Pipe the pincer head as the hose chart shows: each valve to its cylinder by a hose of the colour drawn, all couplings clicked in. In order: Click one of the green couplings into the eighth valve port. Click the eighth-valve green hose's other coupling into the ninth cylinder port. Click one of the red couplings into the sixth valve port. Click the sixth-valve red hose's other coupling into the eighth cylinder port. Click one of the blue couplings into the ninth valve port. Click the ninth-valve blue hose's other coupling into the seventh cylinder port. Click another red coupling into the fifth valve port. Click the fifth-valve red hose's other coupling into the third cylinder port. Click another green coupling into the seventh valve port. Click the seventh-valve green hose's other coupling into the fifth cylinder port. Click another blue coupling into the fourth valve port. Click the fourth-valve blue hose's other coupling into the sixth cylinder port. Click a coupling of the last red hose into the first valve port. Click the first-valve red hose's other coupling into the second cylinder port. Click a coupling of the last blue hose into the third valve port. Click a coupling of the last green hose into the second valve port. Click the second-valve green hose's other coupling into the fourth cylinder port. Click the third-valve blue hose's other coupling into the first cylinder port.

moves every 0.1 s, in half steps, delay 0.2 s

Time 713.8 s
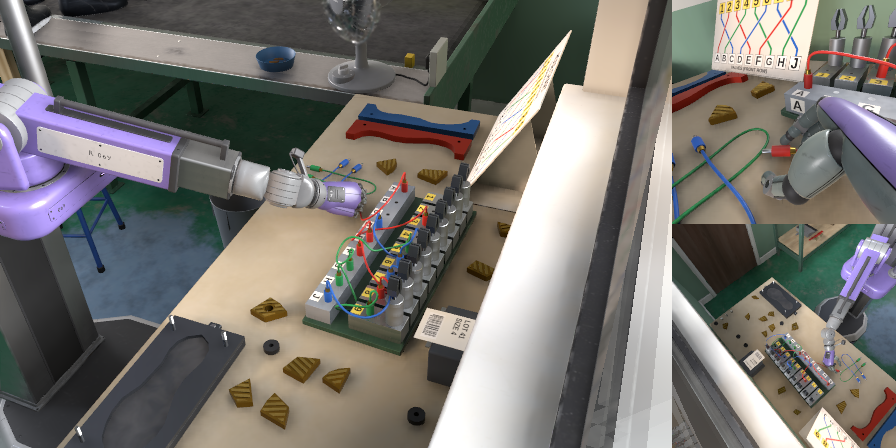C538 R497738583513571570599493488017t517522622i515572623m507536587r491532578l481532570e439701552

R508506498t498504500i500496500
R502510498t498504500i500496500
R498512498t497504500i500496500
R498512500t496502499
R500512502t496507498i501493499m500499498r500499497l501500498
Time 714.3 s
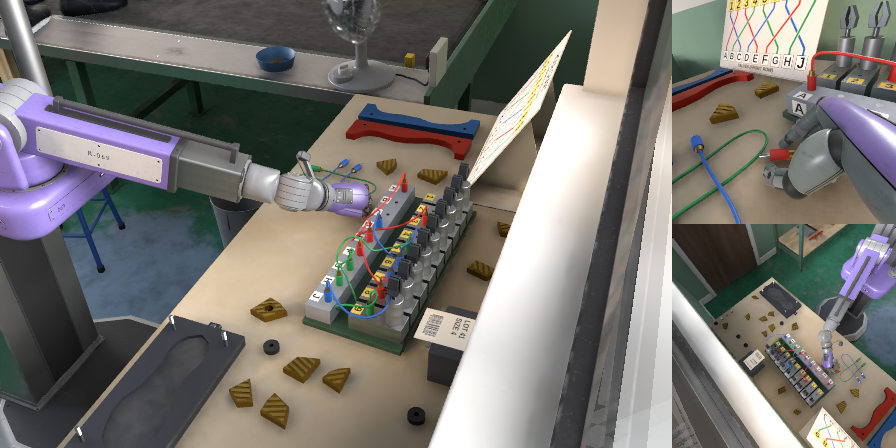C538 R498739582510570570600494493008t520529622i515566623m507536587r491532578l481532570e442702550

Rt496512496i502488497m500498496r500499496l502499496
Rt496512496i502487497m500498496r500499496
R498508502500498500500t496509497i501488497m500498496r500499496l502500496
Rm500498496r500499496l502500496
Rm500499496r500499496
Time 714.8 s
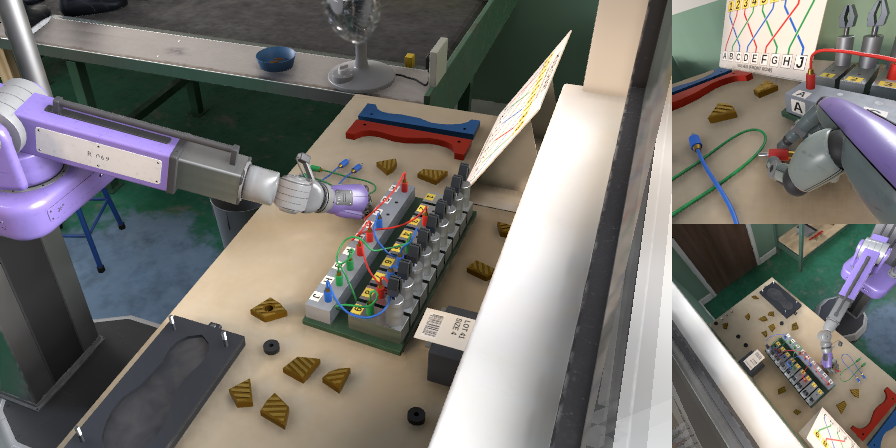C538 R499740582510570570599493493000t519537620i517562622m507534583r491531575l483531567e442702550

Rt497506498m500499496r500499496l501499496
Rm500499496r500499496l500499496
Rm500499496r500499496
Rm500499496r500499496l500500497
R498504500m500499496r500500496
R498500500m500500496r500500496
R498496500
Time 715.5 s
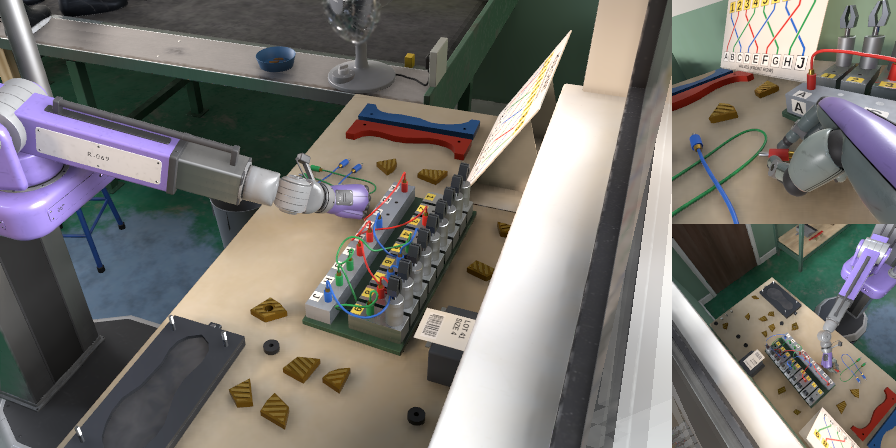C538 R499740582510570571599493493000t519537620i516562622m507532574r492528567l483531558e442702550

R496484501m500501498r500500497l501500500
R496466501
R498446498t499503499i501494499m500500498r500500497
R498428498t498500500i500498500m500500501r500501498l500500501
R498412498491498498500t499501500m500500502r500501499l500500503
